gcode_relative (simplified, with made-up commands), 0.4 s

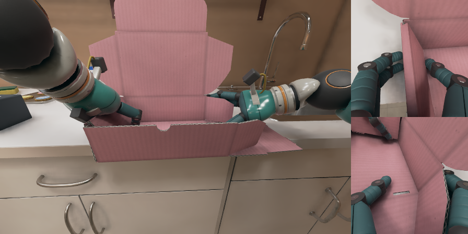R 508 -96 940, 39 85 -36, 89 -26 37, 67, tips 0 -42 145, 12 45 147, -12 41 147. L 495 118 933, 69 -9 -72, -12 -99 1, 38, tips 0 37 146, 12 -19 147, -12 -18 147. Base. Head -3 24. Camera 199 -4 1072, 92 -4 -40, -5 -100 0

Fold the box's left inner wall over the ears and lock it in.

T1 G91 G1 X0.0 Y0.0 Z0.0 A0.0 B0.0 C0.0 S68.9
T2 G91 G1 X0.0 Y0.4 Z0.1 A0.0 B0.1 C0.2 S33.6
T2 M100 (thumb) 0.0 -2.7 -1.2
T2 M100 (index) 0.0 1.1 0.2
T2 M100 (middle) 0.0 1.6 -0.7
